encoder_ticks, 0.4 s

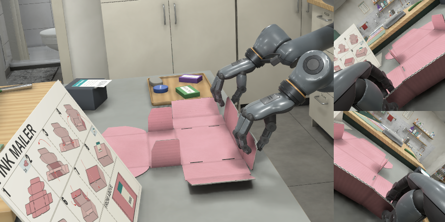R joints -34 26 -33 126 -32 -46 51, 373 -176 833, 19 2 -98, 98 -6 19, 10, tips 17 36 121, 25 62 123, 6 63 123, -14 65 121. L joints -37 15 -37 125 -39 -48 47, 367 142 839, 19 0 -98, -98 -8 -19, 18, tips 17 -30 123, 25 -64 125, 6 -65 125, -14 -65 121. Torso joints 727. Base. Camera 586 1177 1321, -2 -94 -35, -100 5 -7
1656,2339,1669,3476,1686,1529,2633,10,17,36,121,25,62,123,6,63,123,-14,65,121,1632,2224,1632,3465,1602,1506,2580,18,17,-30,123,25,-64,125,6,-65,125,-14,-65,121,727,0,0,2048

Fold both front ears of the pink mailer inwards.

1656,2339,1669,3476,1687,1528,2632,15,17,32,123,25,63,124,6,61,124,-14,61,121,1632,2224,1632,3465,1602,1506,2580,14,17,-32,124,25,-61,125,6,-60,125,-14,-62,121,727,0,0,2048
